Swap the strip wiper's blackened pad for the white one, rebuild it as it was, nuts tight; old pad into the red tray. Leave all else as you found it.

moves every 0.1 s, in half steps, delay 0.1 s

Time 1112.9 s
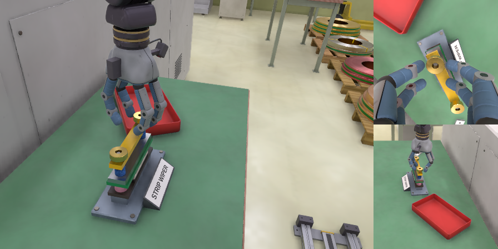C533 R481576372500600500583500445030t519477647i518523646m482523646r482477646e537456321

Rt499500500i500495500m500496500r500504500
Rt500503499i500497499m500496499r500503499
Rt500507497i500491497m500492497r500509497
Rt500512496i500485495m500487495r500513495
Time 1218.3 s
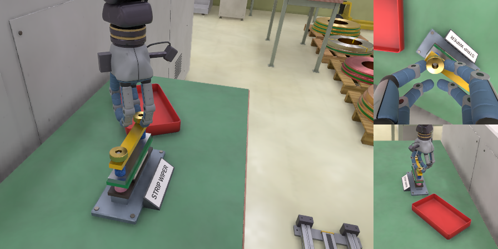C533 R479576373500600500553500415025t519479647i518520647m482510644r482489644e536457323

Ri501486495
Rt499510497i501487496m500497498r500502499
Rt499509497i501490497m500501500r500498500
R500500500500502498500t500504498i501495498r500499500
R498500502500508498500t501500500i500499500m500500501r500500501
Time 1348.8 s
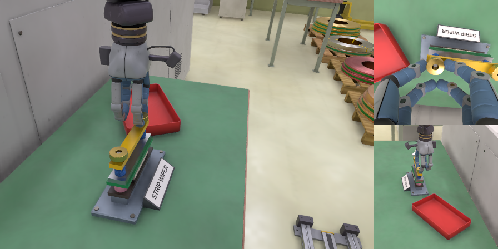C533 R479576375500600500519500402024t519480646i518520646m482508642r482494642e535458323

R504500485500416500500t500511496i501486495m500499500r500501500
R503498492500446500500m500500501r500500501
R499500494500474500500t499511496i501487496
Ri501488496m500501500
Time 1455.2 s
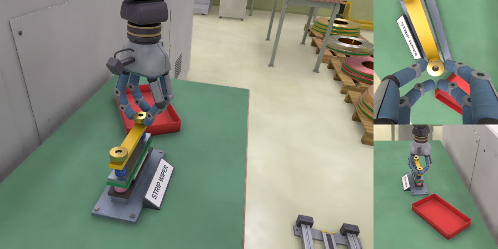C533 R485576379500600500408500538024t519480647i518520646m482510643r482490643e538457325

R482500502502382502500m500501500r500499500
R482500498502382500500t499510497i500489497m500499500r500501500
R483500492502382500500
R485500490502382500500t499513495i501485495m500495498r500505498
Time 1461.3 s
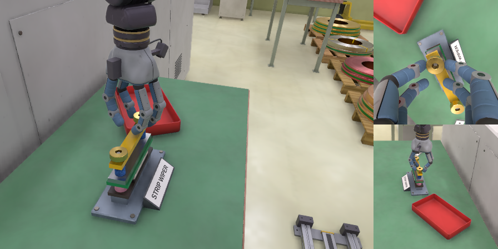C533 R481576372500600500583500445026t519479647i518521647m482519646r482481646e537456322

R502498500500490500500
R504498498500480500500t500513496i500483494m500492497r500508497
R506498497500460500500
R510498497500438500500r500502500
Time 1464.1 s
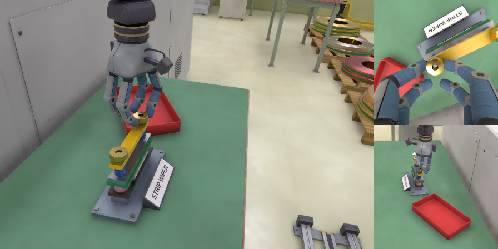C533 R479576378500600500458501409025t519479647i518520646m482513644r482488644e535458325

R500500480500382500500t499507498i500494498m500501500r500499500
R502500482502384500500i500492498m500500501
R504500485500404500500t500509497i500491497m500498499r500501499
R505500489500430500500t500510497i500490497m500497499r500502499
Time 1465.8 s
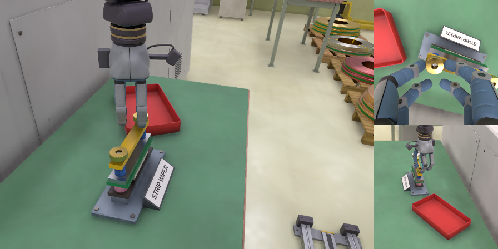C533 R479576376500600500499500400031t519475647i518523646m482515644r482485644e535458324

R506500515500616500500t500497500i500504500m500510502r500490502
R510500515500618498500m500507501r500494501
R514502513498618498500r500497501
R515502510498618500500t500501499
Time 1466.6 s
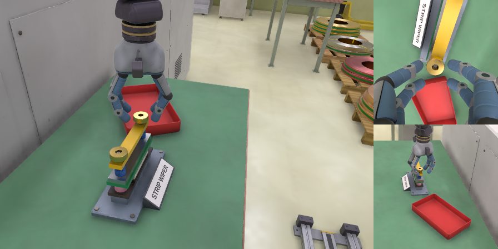C533 R484576380500600500400500508040t519472646i518528647m482528646r482472647e538457326

R515500492498618500500
R513500490498610500500m500500501
R507500493500570500500
R504500498500528500500
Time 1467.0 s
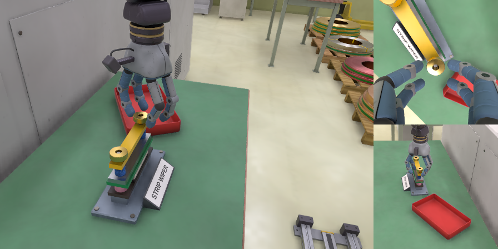C533 R486576379500600500429500570040t519472646i518528647m482528646r482472647e539456325

hold
hold
Rt500501501i500498500m500497500r500502500
Rt500504501i500495500m500494500r500505500
Rt500508500
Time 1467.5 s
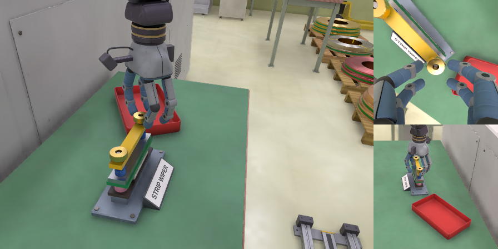C533 R487576379500600500438500579039t519473647i518527647m482527647r482473647e539456324

Rt500506500i500495500m500494500r500505500
Rt500506500i500495500m500495500r500505500
Ri500495500r500505500
Rt500503499i500497499m500496499r500503499
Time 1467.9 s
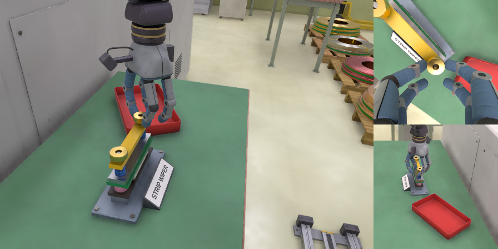C533 R487576379500600500438500579026t519480647i518522647m482519647r482479647e539456324

Rt500507497i500491497m500491497r500508497
Rt500511495i500485494m500486494r500513495
R498500500500492500500i500484494m500487494r500512495
R496498502500478500500t500511496
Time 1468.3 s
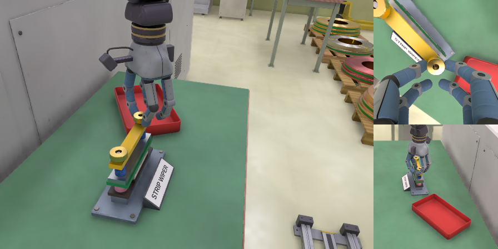C533 R487576379500600500438500578024t519481646i518521646m482510643r482488643e539456324

R495498505500458500500m500497499
R493498507502440500500
R489498507502420500500r500502500
R487498508502404500500
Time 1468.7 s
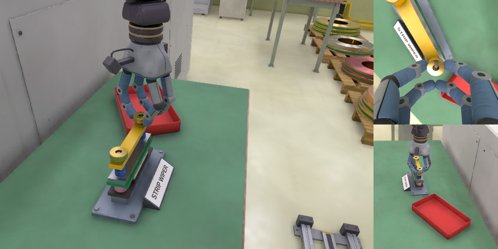C533 R486576379500600500416500554023t520481646i518520646m482506642r482492642e539457325

R487498508500396500500
R485498506500394502500i500487496m500499500r500501500
R484500502500394502500t498509497i500489496m500501500r500499500
R484500500502394502500i501490497
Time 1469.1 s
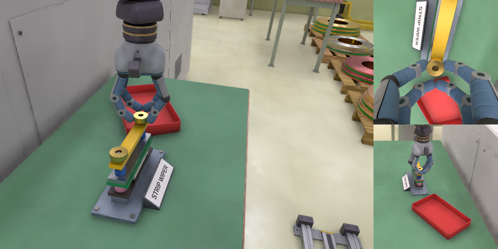C533 R482576379500600499403500477023t520480646i518519646m482506642r482492642e537458326

R484498500502396500500t498508497i501491497m500502500r500498500
R485498494502396500500i501491497m500501501
R487500489502394502500t499510497i501489497r500500501
R490500485500394502500t499510496i501488496m500499500r500501500
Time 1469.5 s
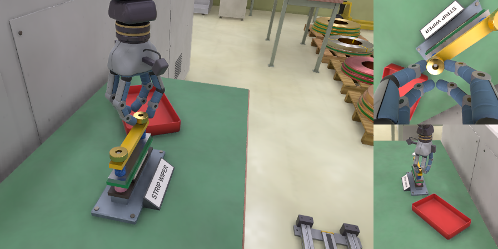C533 R480576378500600500443500418024t519480647i518520646m482508643r482490643e536458325

R490500487500396502500t499512496i501486496m500496499r500504499
R494500485500396500500i501487496
R500500482502396500500t500511496i501487496m500498499r500502499
R500500482502398500500t499510496i501488496m500501500r500499500
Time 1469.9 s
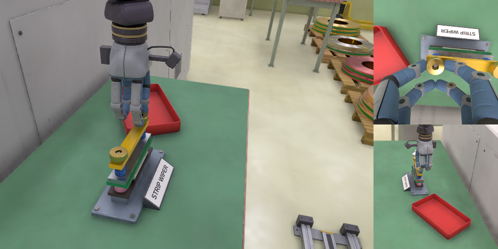C533 R479576375500600500512500401024t519480647i518520646m482506642r482492642e535458324

R504500485500412500500t500509497i501490497m500502501r500498501
R505500489500432500500t499509497i501491497m500503501r500497501
R503500494500460500500t499511496i501489496m500500499r500500499
Ri501489496m500499499r500501499
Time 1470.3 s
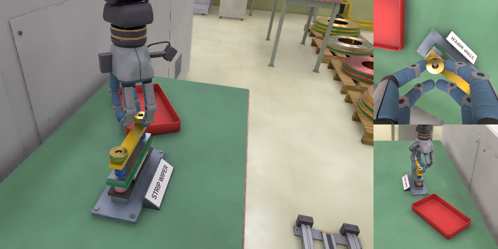C533 R480576373500600500557500418024t519479647i518520646m482508643r482490643e536457322

Rt499512496i501488496m500497499r500503499
Ri501487495m500497499r500503499
Rt500509497i501490497r500502500
R500498500500506500500t500503499i500497499m500500499r500500499
R498498502500514500500t500499500i500501500m500501500r500499500
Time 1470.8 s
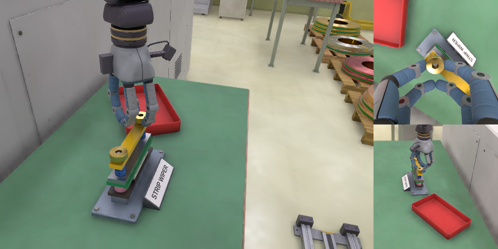C533 R480576373500600500557500418025t519479647i518520646m482506642r482492642e536457322

R498500504500528500500m500502500r500498500
R497500506500546500500t500499500i500501500m500502501
R497500510500574500500i500501500m500502501r500498501
R498500514498600500500t500497500i500503500m500504501r500496501
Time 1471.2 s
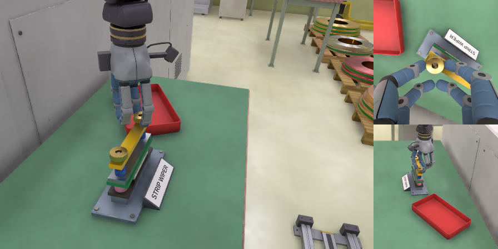C533 R479576374500600500536500407028t519477647i518522646m482508642r482490642e536457323

R500500518498612500500t500493499i500507500m500512502r500489502
R502500518498616500500i500506500m500516503r500486503
R506500515500616500500t500497500i500504500m500515503r500487503
R510502515500616500500m500510502r500491502
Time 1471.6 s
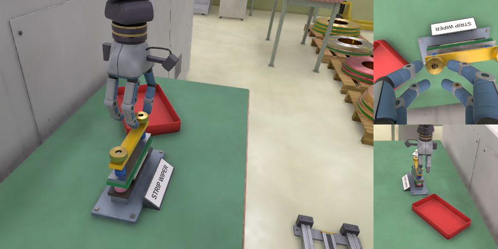C533 R479576378500600500451500413041t519471646i518528646m482522645r482478645e535458325

R514500513500616500500r500495501
R515500510498616500500m500503501r500497501
R517500506498616500500
R517502504498616498500
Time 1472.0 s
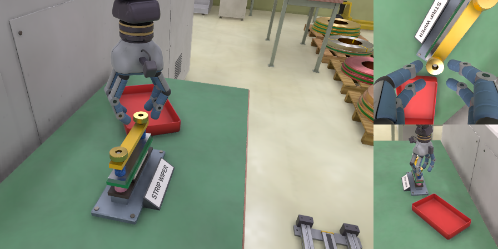C533 R482576380499600500403500476040t519471647i518528646m482527646r482473646e537458326

R518500500498616498500
R516500496500616500500
R515500492500616500500
R515500490500616500500
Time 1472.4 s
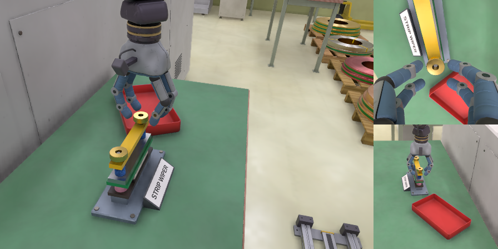C533 R486576379500600500416500554040t519472647i518528646m482528647r482472647e539457325

R513500488498616500500
R508500485498616500500
R504502483498616500500
R502500482500616500500
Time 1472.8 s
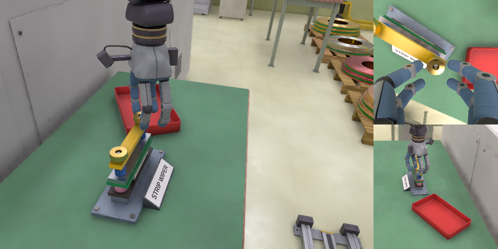C533 R488576377500600500471500596040t519472647i518528646m482528647r482472647e540456324

R500500482500616498500
R496500482498616498500
R490500485498616500500
R488500487500616500500
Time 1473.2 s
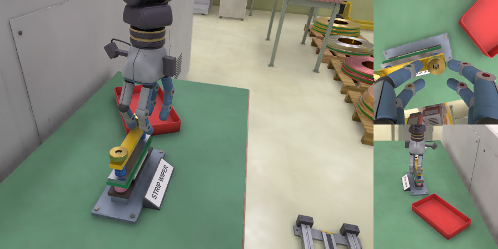C533 R487576373500600500558500581040t519472647i518528646m482528647r482472647e540455321

R487500489500616500500
R485500492500616500500
R483500496498616500500
R482500498498616500500
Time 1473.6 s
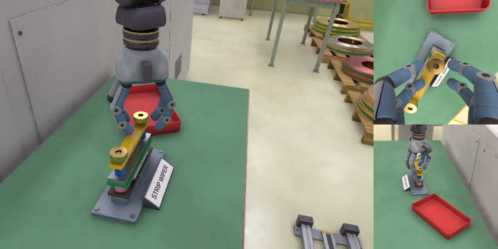C533 R484576371500600500599500513040t519472647i518528646m482528647r482472647e539455321

R482500502498616500500
R484500504500608500500
R490500503500570500500
R496500500500530500500
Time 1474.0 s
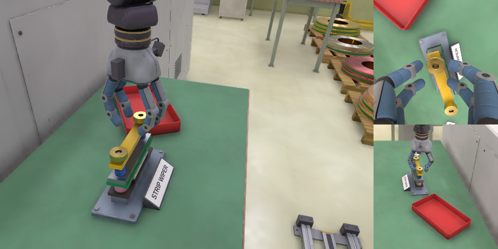C533 R481576372500600500585500447040t519472647i518528646m482528647r482472647e537456321

hold
hold
Rt500502500i500499500m500498500r500502500
Rt500505500i500495500m500495500r500505500
Rt500508500i500492500
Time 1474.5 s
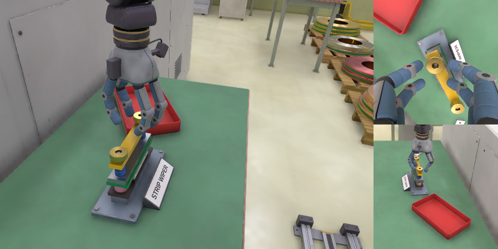C533 R481576372500600500583500444039t519472647i518528646m482527647r482473647e537456321

Rt500505500i500496500m500495500r500505500
Rt500505500i500496500m500495500r500505500
Rt499500500i500496500m500495500r500505500
Rt500505498i500494498m500495498r500505498
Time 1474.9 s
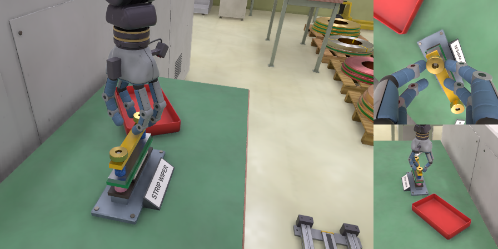C533 R481576372500600500583500444027t519478647i518522646m482520647r482480647e537456321

Rt500509497i500488496m500490496r500510496
R500500500500498500500t500513495i500484494m500487494r500514494
R502500500500490500500t500512496m500489496r500511496
R504500500500478500500t500513496i500484495m500493498r500508498
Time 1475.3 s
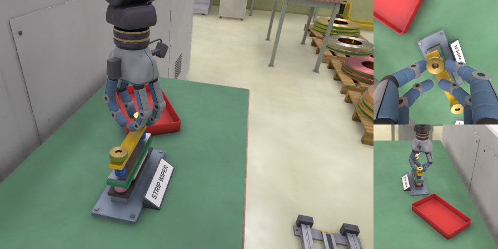C533 R481576372500600500585500447024t518480646i518520646m482508641r482492642e537456321

R506500497500458500500r500503499
R510500497500438500500
R514500498502414500500
R516500498502396500500t499511496m500499500r500501500
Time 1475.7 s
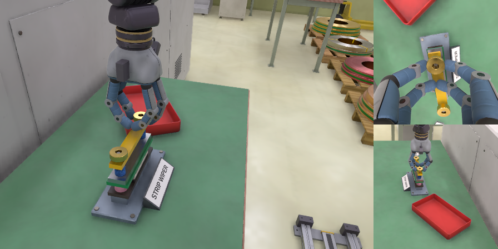C533 R483576372500600500599500485024t519480646i518521646m482507642r482493642e538455321

R516500500500384500500t499510496i500485495m500500501r500500501
R518500502500380500500t499510497i500487496m500501501r500499501
R515498510502380500500t499509497i500487496m500501500r500498500
R514498513502382500500t499508497i500487496m500502500r500498500
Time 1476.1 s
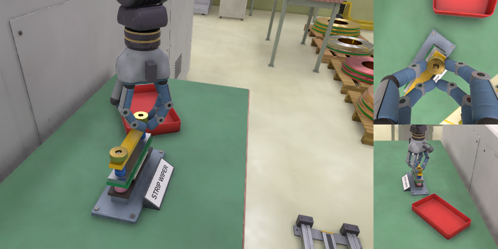C533 R486576372500600500579500561024t519481646i518521646m482508643r482492643e540455321

R510500515500382500500t499507498i500489497r500498501
R508500515500380500500m500502501r500498501
R504500516500380500500t500510497i500486495m500499500r500501500
R500500518502382500500i500485495r500502499
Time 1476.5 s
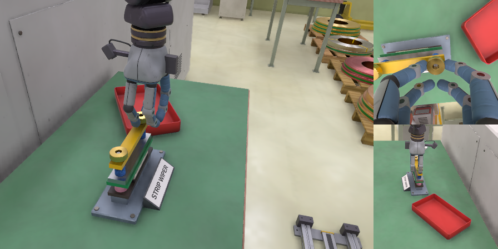C533 R488576375500600500508500600025t519480647i518521647m482510643r482490643e540455322

R498500516500382500500t500509497i500486495
R494500517500380502500t499508497i500488496m500501500r500499500
R490500515500380500500t499507498i500489497m500502501r500497501
R489500513502380500500t499506498i500491497m500503501
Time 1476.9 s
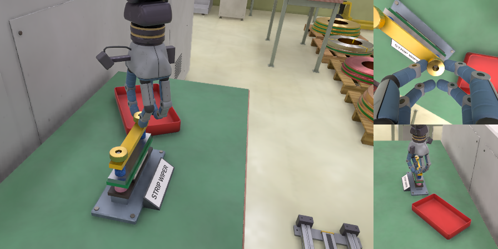C533 R487576378500600500440500580024t519480647i518520646m482509643r482491643e539456324

R485500508502382500500
R485498508502382502500i500490497
R482500504500380500500t499508498i500489497m500500499
R482500500500380500500
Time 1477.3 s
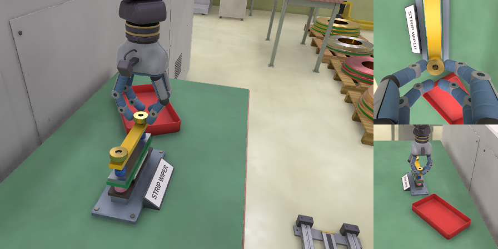C533 R483576380500600500400500500024t519480647i518520646m482511644r482489643e537458326

R482500498502382500500t499509497i501488496m500498499r500502499
R483500492502382502500i501488496
R485500490502380502500i501488496r500501500
R486500485500380500500t499508497i501490497m500500501
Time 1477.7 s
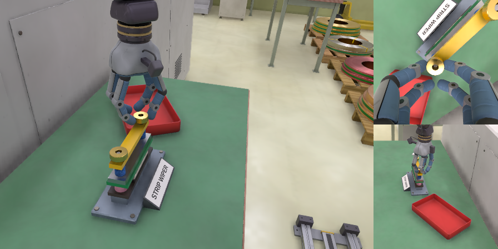C533 R480576379500600500432500426024t519480647i518520646m482509643r482491643e536458325

R492500483500382500500i501489497m500501501r500499501
R492498483502382502500i501490497
R498498482502382500500i501491497m500501500
R500500482502384500500i501491497r500499500
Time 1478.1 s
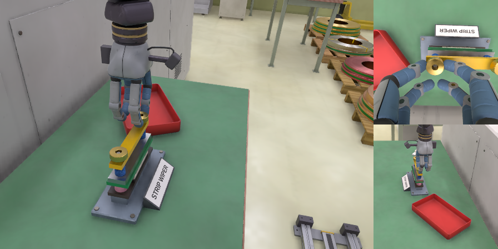C533 R479576376500600501508501400024t519479647i518520646m482510643r482490644e535458323

R502500486500404500500i501491497m500501500
R505500489500428500500i501489496m500499500r500500499
R501500494500460500500t500511496i501487495m500497499r500503499
Rt500511496i501485494m500495498r500505498
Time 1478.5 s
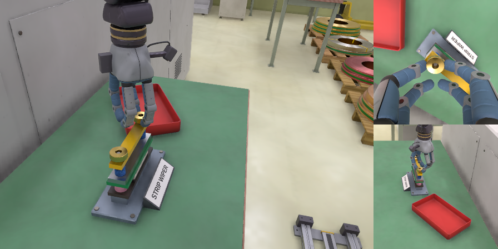C533 R479576373500600500557500418024t519480647i518520646m482510643r482490643e536457322

Rt500512496i501485494r500505498
Ri501485495r500503499
Rt500508498i501489497m500499500r500501500
R500500500500506500500t500503499i500496499m500500501r500499500
R500500502500514500500t500499500i500501500m500501500r500499500
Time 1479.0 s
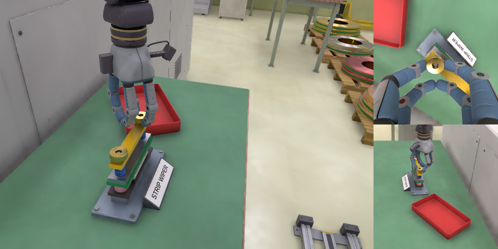C533 R479576373500600500557500418024t519480647i518520646m482507642r482493642e536457322

R498500504500528500500m500501500r500499500
R497500506500544500500t500499500i500501500m500502500r500498501
R497500510498572500500i500501500m500502500r500498500
R498500514498596500500t500497499i500503499m500504500r500496500
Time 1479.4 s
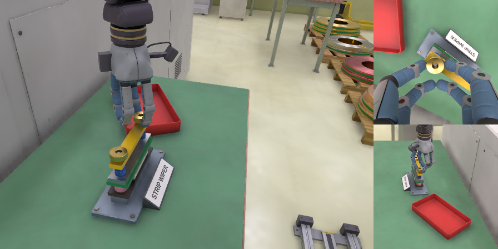C533 R479576374500600501536501407028t519477647i518522647m482509643r482491642e536457323

R500500516498608500500t500494500i500506500m500511502r500489502
R502500516500612498500t500493500i500506500m500515503r500485503
R506500515500612498500t500497500m500514503r500486503
R510502515500612500500m500510502r500490502
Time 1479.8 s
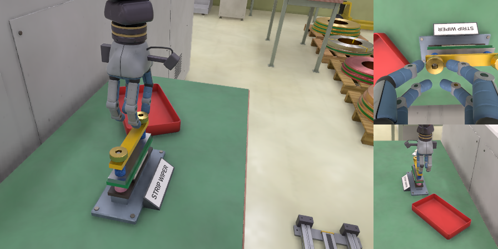C533 R479576377500600500462500407039t519471647i518527646m482520645r482480645e535458325

R512500513498614500500
R513500511498614500500m500503501r500497501
R515500506500612500500
R517500504500612500500
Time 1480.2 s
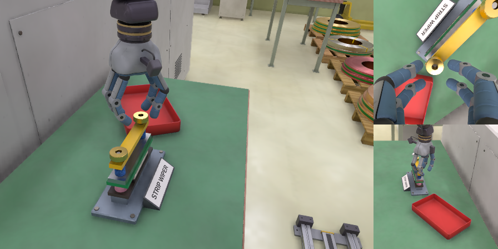C533 R482576380500600500408500462040t519472647i518528646m482527646r482473646e536458326

R518500500498612500500
R518500498498612500500
R515500494500612500500
R513502492500614498500
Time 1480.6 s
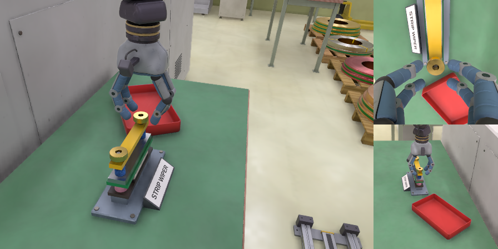C533 R485576380500600500408500538040t519472647i518528646m482528646r482473646e539457325

R513500488498614500500
R509500489498606500500
R507500491500568500500
R502502496
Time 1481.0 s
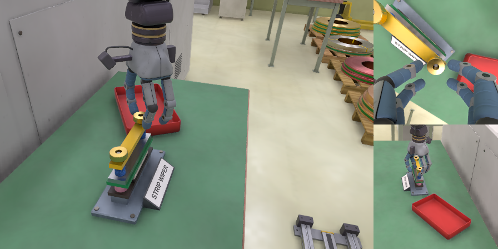C533 R487576378499600500453500588040t519472647i518528646m482528646r482473646e540456324

R500498498500504500500
hold
R500500500t499502500i500499500m500499500r500501500
Rt499505500i500495500m500495500r500504500
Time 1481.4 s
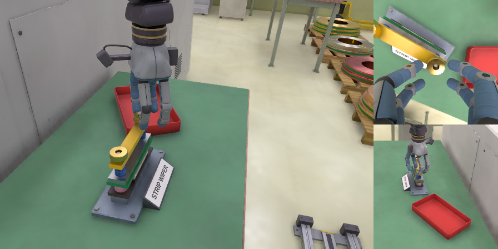C533 R487576377500600500463500593040t519472647i518528646m482528646r482473646e540456323

Ri500492500
Rt500505500i500496500m500495500r500504500
Rt500505500i500496500m500495500r500504500
Rt500505500i500501500m500495500r500504500
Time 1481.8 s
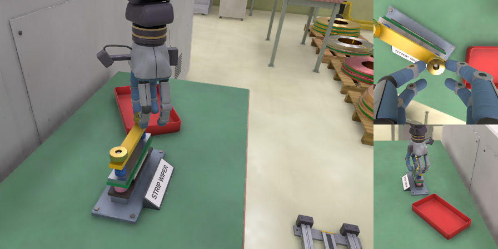C533 R487576377500600500463500593029t518478646i518523646m482523646r482477646e540456324

Rr500504500
Rt500502499i500496499m500497499r500502499
Rt500506497i500489497m500492497r500508497
Rt500510496i500483495m500487495r500513495
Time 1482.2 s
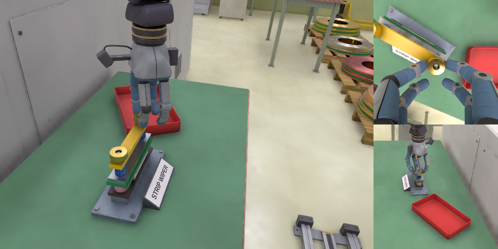C533 R487576377500600500463500593028t518480647i518524646m482518646r482480646e540456324

Rt500512496i500483494m500487495r500513495
R500500502500490500500t500512496i500483494r500510497
R498500504500478500500r500505499
R497498506500458500500t500512496
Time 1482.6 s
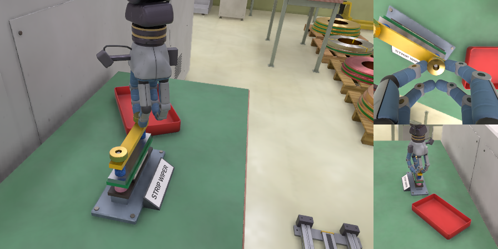C533 R487576377500600500459500591024t518481646i518521646m482506642r482493642e540456324

R495498509500440500500
R491500509502416500500t500510497i500486496m500500501r500500501
R487500510502396500500m500499500r500501500
R485500508500384500500
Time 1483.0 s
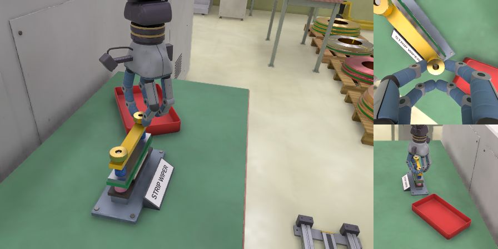C533 R486576379500600500422500563024t519481646i518521646m482507642r482493643e538457325

R485500508500384500500t499509497i500488496m500499500r500499500
R485500506502384502500t499508498i500490497m500502501r500497501
R482500502502384502500t499507498i501492498m500503501r500496501
R482498498502382502500t499506498i501493498m500504501r500496501
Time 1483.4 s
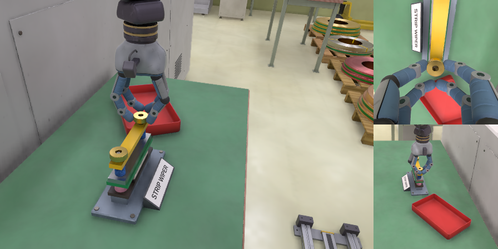C533 R483576380500600500401500487024t520480647i518520646m482507643r482491643e537458326

R483500492500382500500t499506498i501494498m500504501r500496501
R485498490502384500500i501494498
R486500487502384500500t499509497i501492498m500500501r500500501
R492500483500384500500t499508497i501492498
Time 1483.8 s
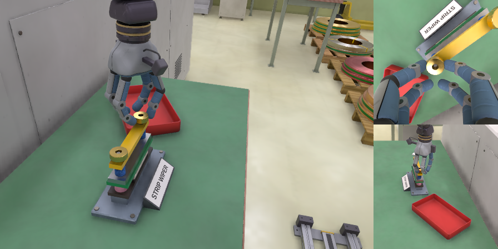C533 R480576379500600500434500425025t519479647i518521646m482511644r482487644e536458325

R494500483500384500500t499510496i501490497m500497499r500503499
R500500480500384500500i501489496m500497498r500504498
R500500482500386502500i501489496m500497498
R502500484500404502500t499509497i502489496r500501499
